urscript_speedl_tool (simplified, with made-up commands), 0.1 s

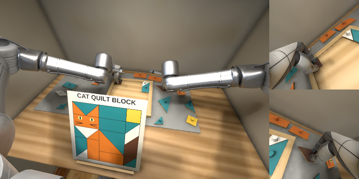R 198 502 522, -1 100 0, 48 0 88, 1, tips 16 37 134, 17 61 135, 7 47 76, -11 43 68. L -109 493 571, 0 100 0, -26 0 -97, 3, tips 16 -36 135, 18 -62 136, 7 -48 68, -11 -45 61. Base. Camera 543, 0 71 70, 100 0 0

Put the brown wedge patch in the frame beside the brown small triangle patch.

right: speedl(in_tool([0.077, -0.051, -0.126, -0.01, 0.01, -0.44]), a=5)
right: rq_move(255)
right: set_thumb([0.010, -0.008, 0.000])
right: set_index([0.000, 0.000, 0.000])
right: set_middle([0.000, 0.000, 0.000])
right: set_ring([0.000, 0.000, 0.000])
left: speedl(in_tool([0.000, 0.000, 0.000, 0.00, 0.00, 0.00]), a=5)
left: rq_move(246)
left: set_thumb([-0.003, 0.019, 0.002])
left: set_index([0.000, -0.014, -0.006])
left: set_middle([0.000, 0.000, 0.000])
left: set_ring([0.000, 0.000, 0.000])
set_base([0.000, 0.000, 0.00])
